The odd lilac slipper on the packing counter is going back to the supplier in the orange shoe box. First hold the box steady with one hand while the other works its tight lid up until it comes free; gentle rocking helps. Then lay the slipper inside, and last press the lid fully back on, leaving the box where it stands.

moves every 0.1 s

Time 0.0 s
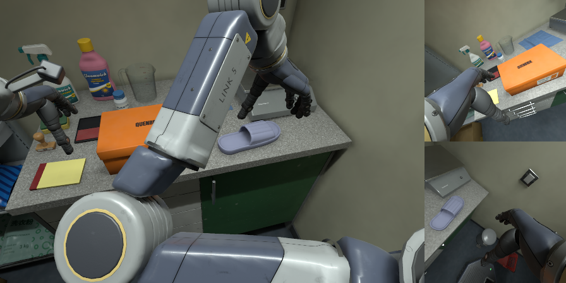C546 R529574342489599506594509534096t515488623i521606624m504606625r487607622l472604602e476563272 L423585339513598512533507406096t515512623i521394624m504394625r487393622l472396602e377569254

R502500499 L501499499
Rt500499499i500502499
Rt500492497i500509496m500505498r500503499
Rt499485492i500515492m500510494r500508495l499505497
R501499499t501480487i500520486m500518487r500517489l499511492
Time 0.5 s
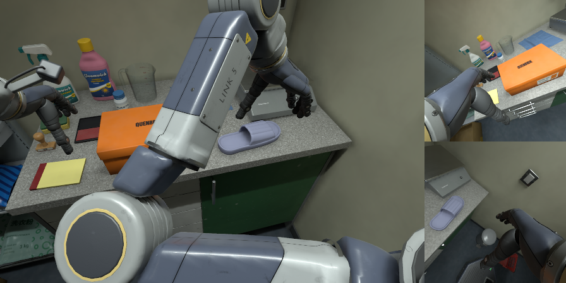C546 R529575342489599505594509534096t515480620i521612622m504611623r487610620l472606601e476563273 L423585339513598512533507406096t515512623i521394624m504394625r487393622l472396602e377569254

Rt501484487i500518486m500518486r500518487l498517485
Rt500490491i500511489r500511491l499513488
Rm500506495r500507494
Rr500505496l499504495
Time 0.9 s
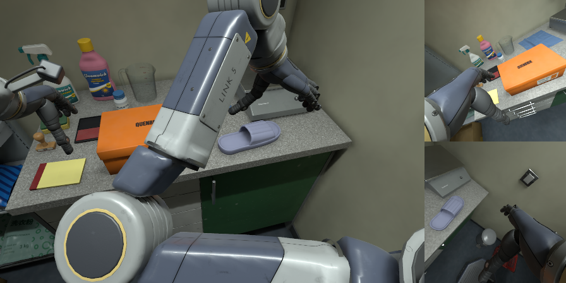C546 R529574342489599505594508534096t515464607i521629608m504629609r487627607l470622587e476563273 L423585339513598512533507406096t515512623i521394624m504394625r487393622l472396602e377569254

Rt500500499l499503496
Lm500502500
Li498500500m500519499r500511501l500502501
Li496500500m500544485r500542494l502524507
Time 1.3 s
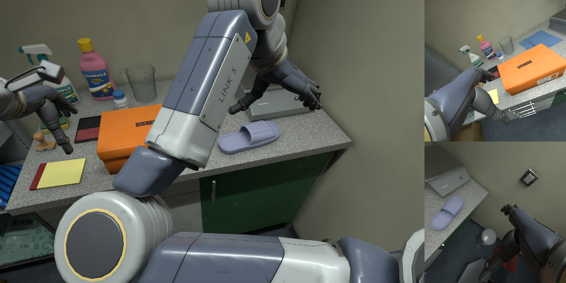C546 R529574342489599505594508534096t515464606i521630607m504630608r487631605l470623586e476563273 L423585339513598512533507406096t515512623i521394624m504400625r487396622l472396603e377569254

Li495500500m502554462r502563467l506554496
Lm502539457r503549448l507560468
Li498500500m502516470r502521458l505536455
Ll501510466
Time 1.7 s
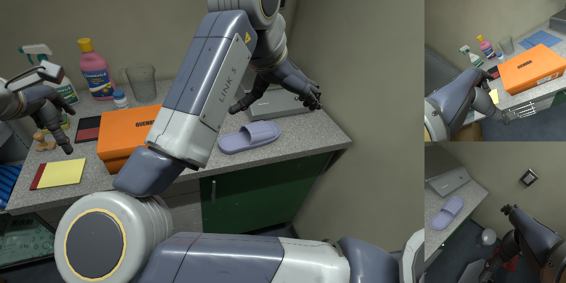C546 R529574342489599505594508534096t515464606i521630607m504630608r487631605l470623586e476563273 L423585339513598512533507406071t515512623i516396624m506456581r490460574l479462576e377569254

Lm500501494
Lm500500496r500500498l500498495
R502502499 L502502499r500500498l500499497
R502508499e500508501 L502507499r500500498l501500498e500508501
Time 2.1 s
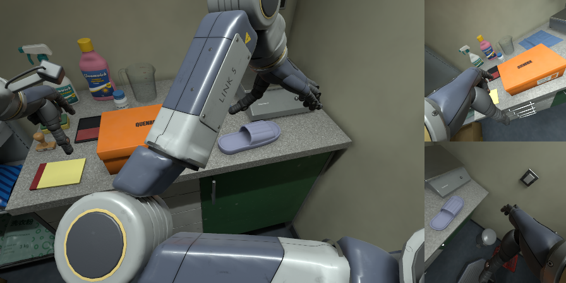C546 R529575342489599505594509534096t515464606i521630607m504630608r487631605l470623586e476563273 L423585339513598512533507406072t515512623i515394624m506456575r490460569l478461561e377569254

R501515499e500516501 L502514499r500500498e500516501
R501521499e500522501 L501521499e500522501
R501525499e500525500 L501525500e500525500
R501528499e500527500 L501527499r500499499e500527500
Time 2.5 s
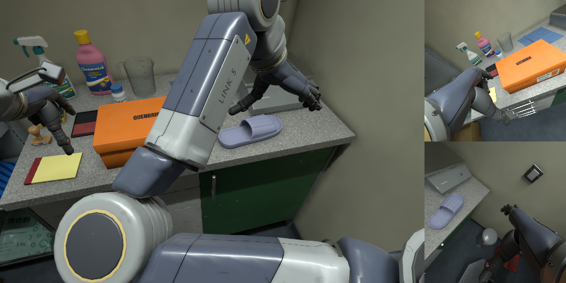C546 R529575342489599505594508534096t515464606i521630607m504630608r487631604l470623586e476563272 L423586339513598512533507406072t515512623i515394624m506456575r490461567l479461560e377569254

R502525499e500525501 L501525498e500525500
R502522499e500522501 L502522499e500523500
R502519499e500519501 L502518499e501520502
R502519499e500519501 L502518499e500519501
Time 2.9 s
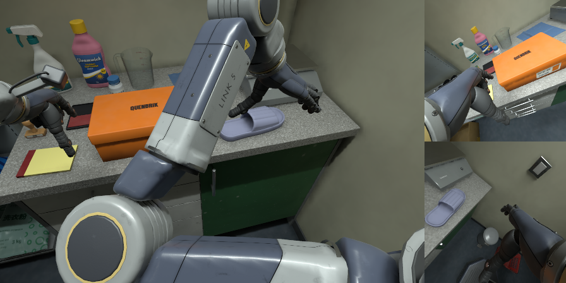C546 R529576342489599505594508534096t515464606i521630607m504630608r487631604l470623586e476564272 L423587339513598512533507406072t515512623i515394624m506456575r490460567l479461560e377570254

R501520499e500521501 L501519499e500520501
R501518499e501520502 L501517499e500520501
R501511499e501514503 L501511499e500514501
R502504499 Le500506501
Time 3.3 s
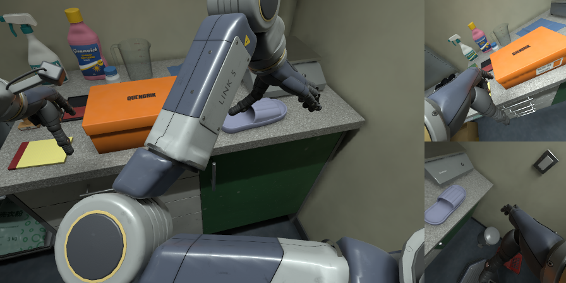C546 R529575342489599505594508534096t515464606i521630607m504630608r487631604l470623586e476563272 L423585339513598512533507406072t515512623i515394624m506456575r490460567l479461560e377569254

hold
hold
hold
hold
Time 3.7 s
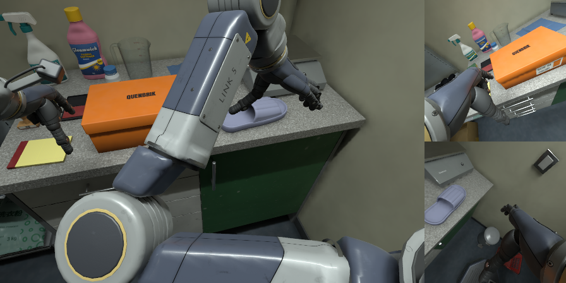C546 R529574342489599506594509534096t515464606i521630607m504630608r487631604l470623586e476563273 L423585339513598512533507406072t515512623i515394624m506456575r490460567l479461560e377568254

R496503501503500502500t500504505i500494505m500495505r500494505l502495506 L504501501503501501500t500495501i500504501
R490507503507499504500m500495504 L507502502507502502500t500488502i500511502
R484512504511499506500t500504504i500494505m500495504r500495504 L509504502510502502500t500487501i500513501
R480514505514499508500t500504503i500495504m500495504r500495504 L511504502513503502500t500489498i500513495
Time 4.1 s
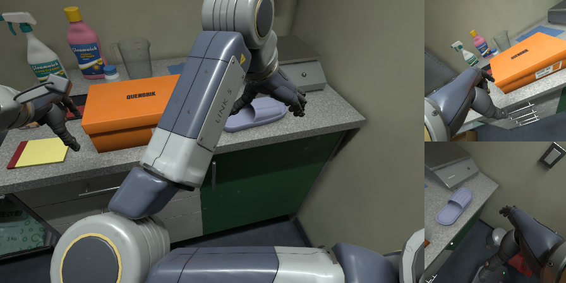C546 R523578344482597517593511536096t515468611i521623613m504624613r487625610l472617592e475567268 L426586340511597523530519406052t515499625i515408625m506456575r490460567l479461560e377572252

R479515506515499508500e497520475 L512504503515504503500t500490492i500511489
R478516507516499508500t500503502 L513504503515504503500t500489485i500512483
R478516507516499509500 L513505503515504503500t501490485i500504492
R478516506515499509500t500503502i500497502m500498501 L513505504515505503500t500495491i500503493
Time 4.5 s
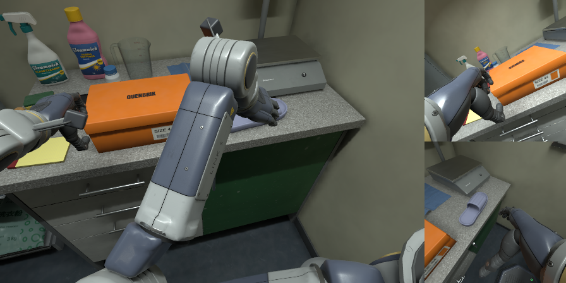C546 R512585349469587539590513541096t515472614i521620615m504621616r487622612l472617592e475577258 L431588343508589544522541412032t516486609i515420611m506456575r490460567l479461560e378581249

R478516506515498508500t500501500i500499500m500499500 L513505504515505502500t499498498i500501500r500500499e505525488
R478516507515498508500t500502501i500498501m500499501 L512505504515505502500t500495500i501506499m500500498r500500498l500499498
R478517507515499509500t500499500i500501499m500501500 L512505503515505503500t500498500i500502500m500500499r500500499l500500499
R478517507515499509500t500499500 L512505503515504503500t501495499i501505498m500500498r500500498l500500498
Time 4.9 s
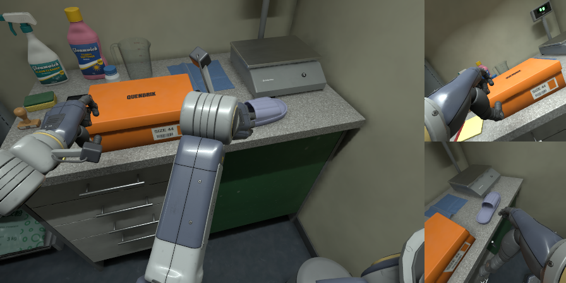C546 R501592353458571557587515546096t515473615i521619615m504621616r487621612l472617592e480591247 L436590346509578562514561422026t516482608i516425609m506456573r490460565l479461559e381594243

R478517507515499508500e518532478 L512505504515504502500t501492497i501507496m500500497r500500497l500500497
R479517507515499508500i500501500e521531480 L512505505515505502500t500502499i500497499m500500501r500500501l500500501
R479517508515499508500e524532483 L511505505515505502500l500500502
R479518509515499508500 L511506505515504502500
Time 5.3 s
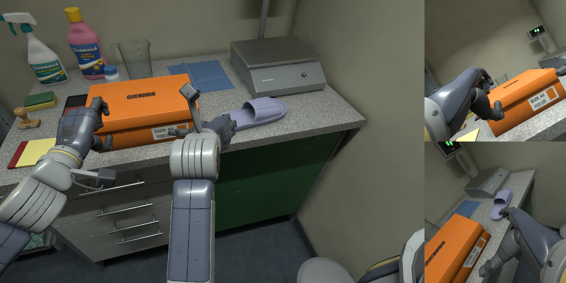C546 R490599357449551570585514551096t515473615i521620615m504621616r487621612l472617592e489606238 L441592349512562578507578437027t516482607i516423607m506456574r490460566l478461559e389609237

R480519510514499508500 L512506505515504502500t500503500
R482519512512499507500 L512506505515504502500
R485520515510499506500 L511507506515504502500
R487521517509499505500 L512507506515503502500
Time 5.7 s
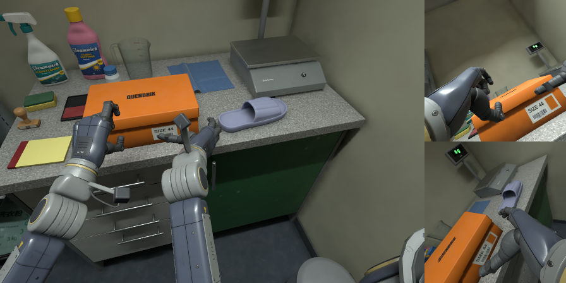C546 R482608364444532576582513555096t515473615i521620615m504621616r487621612l472617592e499616237 L445594352515543589501590456030t516484607i516422607m506456574r490460566l478461559e405625230

R491517514507499504500 L512507507515502501500
R494512510505500503500 L513507508514502501500
R498506505 L512509508511501501500
L511510507508499501500
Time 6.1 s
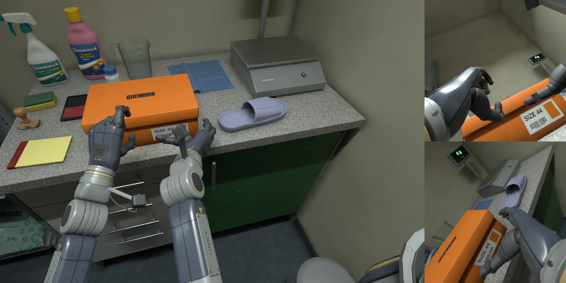C546 R479612368443525578582512556096t515473615i521620615m504621616r487621612l472617592e501619239 L450598356516527595498596473030t516484607i516422607m506456574r490460566l478461559e432636229

L510513509507499501500
L509516514508498500500
R501499499 L508516516508497500500
L507513513506497501500
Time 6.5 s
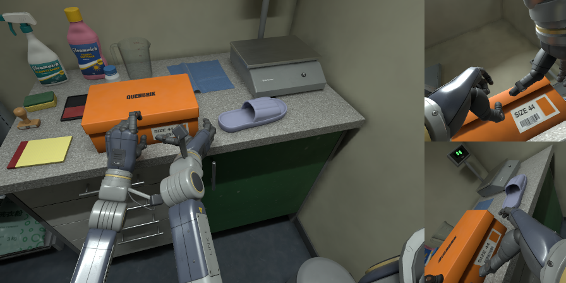C546 R479612368443526578582512556096t515473615i521620615m504621616r487621612l472617592e501619239 L454604363513516598499599484030t516484607i516422607m506456574r490460566l478461559e440637233

L505508508504499501500
L502502503
L501499500
hold
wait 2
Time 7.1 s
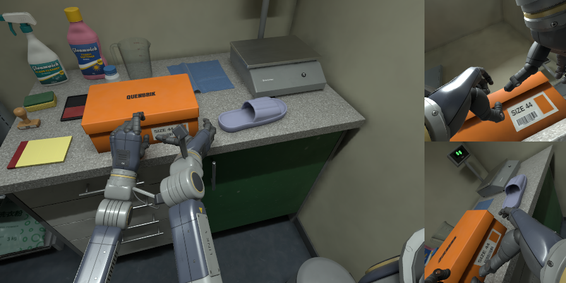C546 R479612367443526578582512556096t515473615i521620615m504621616r487621612l472617592e501619239 L455606364513514598498599486030t516484607i516422607m506456574r490460566l478461559e440637235

hold
R501499499 L502499499
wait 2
R501499499 L501499498
hold
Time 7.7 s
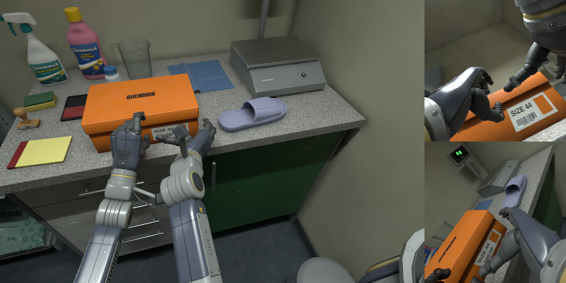C546 R479612367443526578582512556096t515473615i521620615m504621616r487621612l472617592e501619239 L455606364513514598498599486030t516484607i516422607m506456574r490460566l478461559e440637235

hold
Re508508505
Re519517511
Re524520514
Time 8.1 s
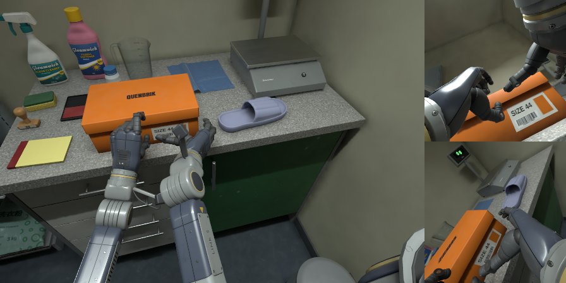C546 R479612367443526578582512556096t515473615i521620615m504621616r487621612l472617592e505622241 L455606364513514598498599486030t516484607i516422607m506456574r490460566l478461559e440637235

Re524518515
Re523516516
Re522513516
Re520511515
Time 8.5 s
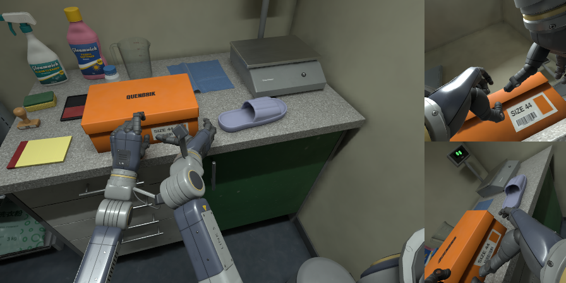C546 R479612367443526578582512556096t515473615i521620615m504621616r487621612l472617592e515629248 L455605364513514598498599486030t516484607i516422607m506456574r490460566l478461559e440637235

Re518509514
R500499499500499500500e517508514
Re516506513
Re513504511
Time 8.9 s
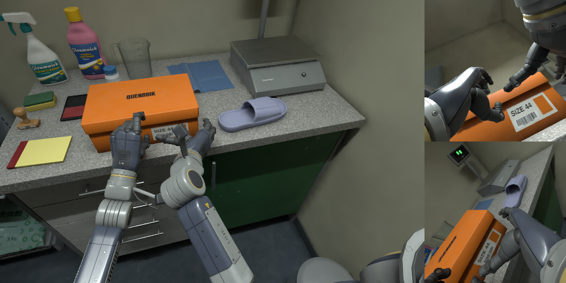C546 R479612367443526578582512556096t515473615i521620615m504621616r487621612l472617592e523633254 L455605364513514598498599486030t516484607i516422607m506456574r490460566l478461559e440637235

R501500499
hold
hold
hold
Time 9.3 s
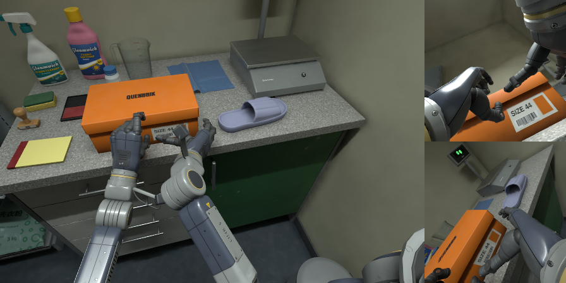C546 R479612367442526578582513556096t515473615i521620615m504621616r487621612l472617592e525633256 L455606364513514598498599486030t516484607i516422607m506456574r490460566l478461559e440637235

R499501503 L499500504
R497502508 L497500509
R495504514 L495500513
R494505517 L494501516
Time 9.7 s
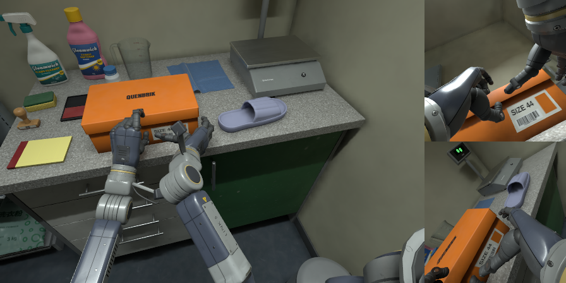C546 R477613372442526578582512556096t515473615i521620615m504621616r487621612l472617592e522632257 L453606369513514598498599486030t516484607i516422607m506456574r490460566l478461559e439636239

R494505517 L494501514
R495504516 L496500510
R496502514 L499499506
R497501511500501500500 L500499503
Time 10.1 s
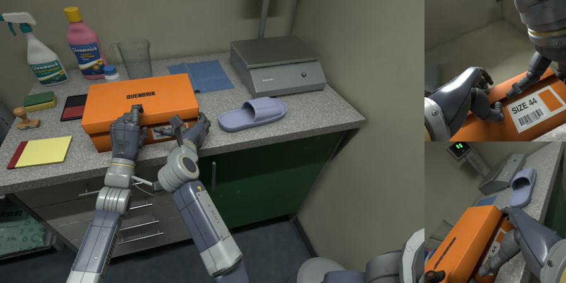C546 R475615379443526578582512556096t515473615i521620615m504621616r487621612l472617592e518630261 L452606373513514598498599486030t516484607i516422607m506456574r490460566l478461559e437635244

R498501508
R499501506
hold
hold
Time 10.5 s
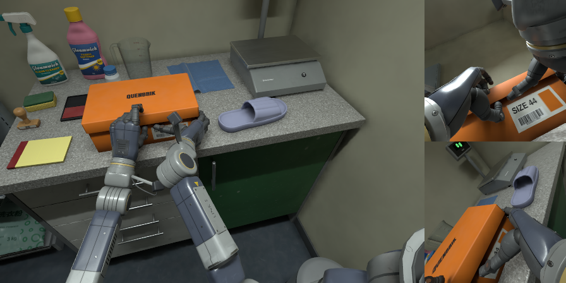C546 R474616382443526578582513556096t515473615i521620615m504621616r487621612l472617592e515629263 L452606373513514598498599486030t516484607i516422607m506456574r490460566l478461559e437635244

L501499499t500497499i500504500
R500499499 Lt500495499i500505500
Li501505500
Lt501496500i501505500
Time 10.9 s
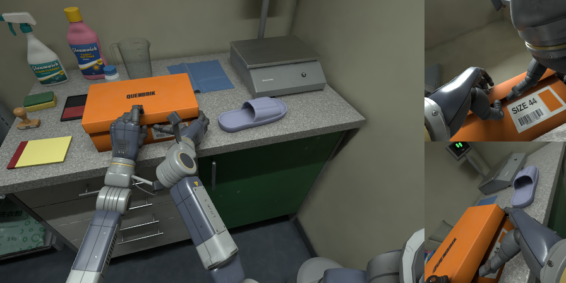C546 R474616382443526578582513556096t515473615i521620615m504621616r487621612l472617592e515629263 L452606373513514598498599486023t516480606i517428607m506456574r490460566l478461559e437635244

Li501505500
Li500505500
Lt499503500i500505500
Lt499499499i500503499
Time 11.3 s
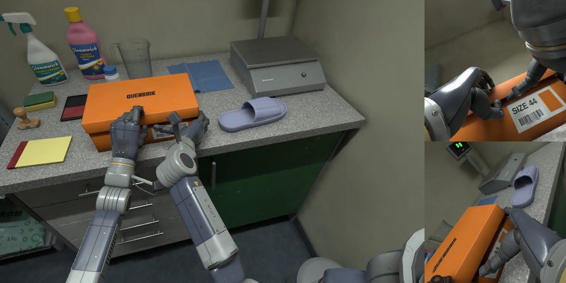C546 R474616382443526578582513556096t515473615i521620615m504621616r487621612l472617592e515629263 L452606373513514598498599486020t516480606i517433608m506456574r490460566l478461559e437635244

Lt500492498i501508496m500500498r500500498l501500498
Lt502485496i503513493m500500497r500500497
Lt502484495i503515493m500500497r500500497l501500497
Lt502483494i503517492m500500497r500500497
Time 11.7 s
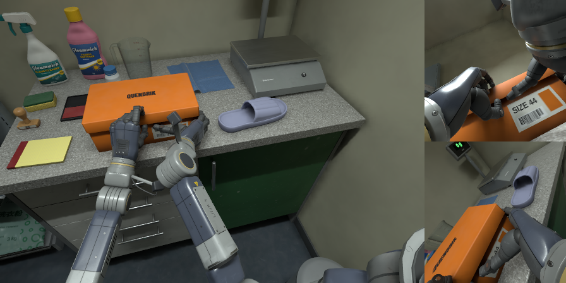C546 R474616382443526578582513556096t515473615i521620615m504621616r487621612l472617592e515629263 L452607373513514598498599486018t517478607i518432608m506456571r490460563l479461556e437635244

Lm500500497r500500497l501500498
Lm500500497r500500497l500500498
Li503518491m500500497r500500497l500500498
hold
Lm500500497r500499497l500499498
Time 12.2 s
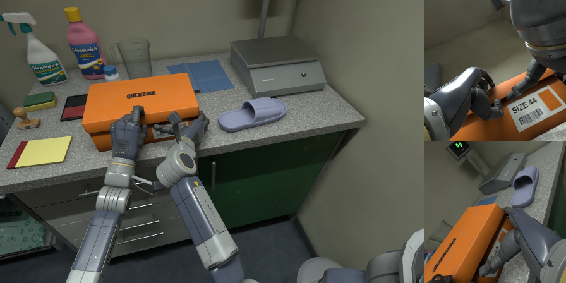C546 R474616382443526578582513556096t515473615i521620615m504621616r487621612l472617592e515629263 L452607373513514598498599486018t517477607i517432608m506456567r490460559l479461554e437635244

hold
L500498499m500500497
Lm500499498r500499499l500499499
hold
hold
